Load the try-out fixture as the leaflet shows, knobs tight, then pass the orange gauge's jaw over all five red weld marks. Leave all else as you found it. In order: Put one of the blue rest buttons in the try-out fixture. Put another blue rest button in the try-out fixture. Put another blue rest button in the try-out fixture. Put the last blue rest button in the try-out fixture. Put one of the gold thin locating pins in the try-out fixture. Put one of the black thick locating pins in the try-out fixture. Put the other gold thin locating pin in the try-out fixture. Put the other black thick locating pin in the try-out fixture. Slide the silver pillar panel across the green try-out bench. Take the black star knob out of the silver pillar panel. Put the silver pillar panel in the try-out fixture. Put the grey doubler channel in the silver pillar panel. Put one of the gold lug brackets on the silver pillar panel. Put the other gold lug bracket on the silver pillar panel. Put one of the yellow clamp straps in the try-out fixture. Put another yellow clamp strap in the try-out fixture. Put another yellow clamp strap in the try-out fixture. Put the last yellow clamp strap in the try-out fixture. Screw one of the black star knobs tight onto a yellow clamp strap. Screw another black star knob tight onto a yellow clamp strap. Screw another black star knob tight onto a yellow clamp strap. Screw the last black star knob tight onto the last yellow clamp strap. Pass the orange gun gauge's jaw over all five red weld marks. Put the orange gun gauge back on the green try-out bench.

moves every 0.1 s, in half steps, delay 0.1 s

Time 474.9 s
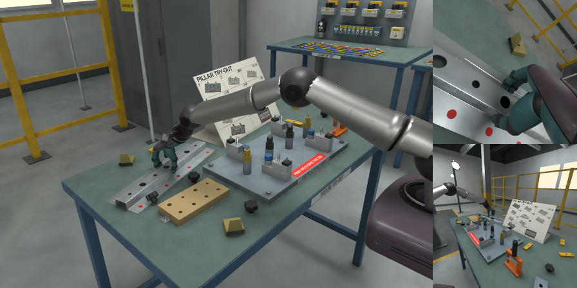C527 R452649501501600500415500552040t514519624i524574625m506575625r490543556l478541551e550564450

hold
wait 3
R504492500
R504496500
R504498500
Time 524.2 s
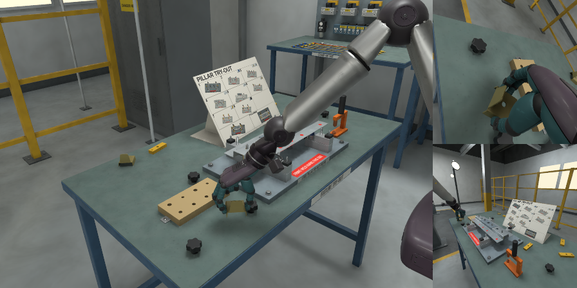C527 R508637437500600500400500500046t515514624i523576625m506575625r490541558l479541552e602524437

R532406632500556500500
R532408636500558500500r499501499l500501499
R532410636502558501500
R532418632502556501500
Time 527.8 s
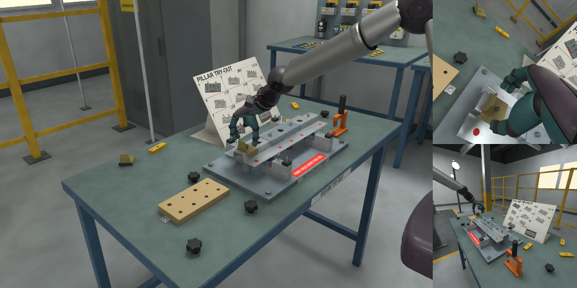C527 R517614489500600502427499568062t514508624i524584625m506585626r490542559l478540553e603519427

R444446485500478500500t501497500i500504500m500504500r500500504l501499504
R434464482499474502500r500500504l500500504
R422484480499468502500t500499500r500500502
R412502477497464501500r500500502
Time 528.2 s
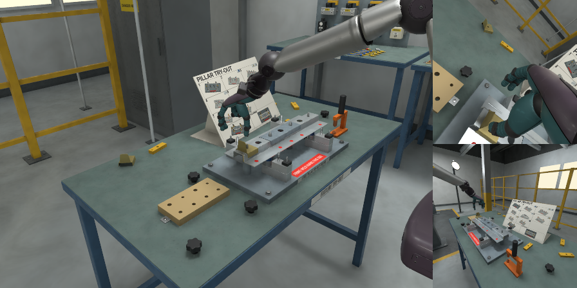C527 R507607487499600501419499558068t515505625i524588625m506589626r490541564l478539559e602520431

R396520473498458499500l501500501
R380538468500454500500r500499501
R367552463500448500500r500499501
R361560462499446502500
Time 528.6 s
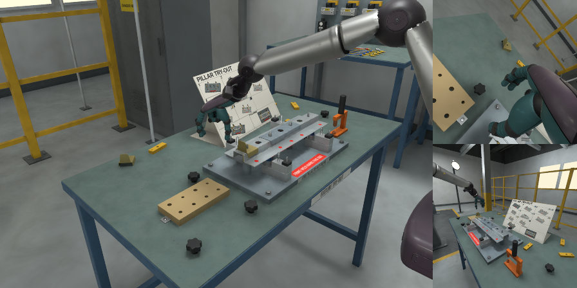C527 R486613481500600501406500533068t515505625i524588625m506589626r490540565l479539560e593531440

R359562461499444502500r500500501
R363562463499446502500
R380556468499452502500
R404546475499462502500
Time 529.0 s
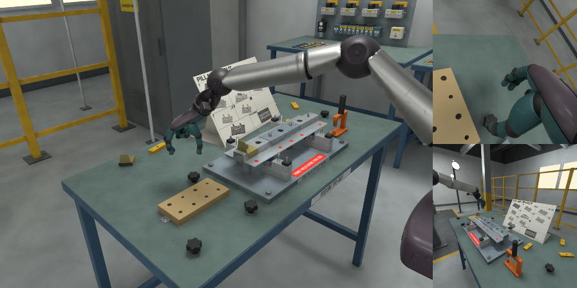C527 R467621476500600500400500508068t515505625i524588625m506589626r490540566l479539560e577552447

R442528484499476502500
hold
hold
hold
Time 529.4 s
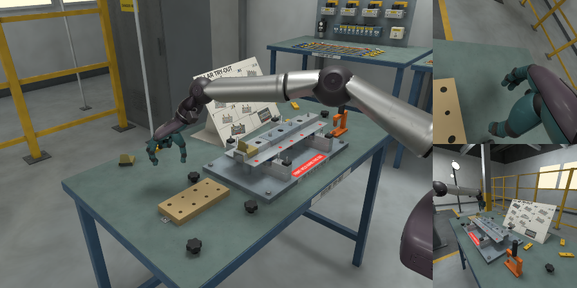C527 R459625474500600500400500497068t515505625i524588625m506589626r490540566l479539560e570564447

hold
hold
R503498499 B503500500
R503498499 B511500500
B522500500
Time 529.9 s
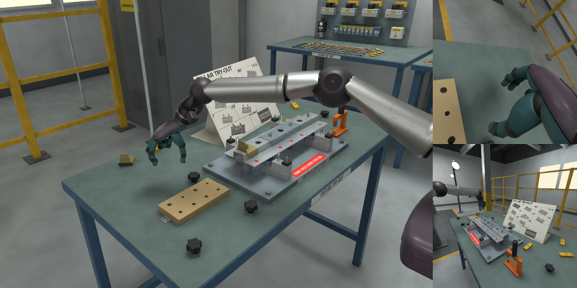C527 R459625474500600500400500497068t515505625i524588625m506589626r490540566l479539560e568564448

B533500500
B543500501
B552500501
B558500501
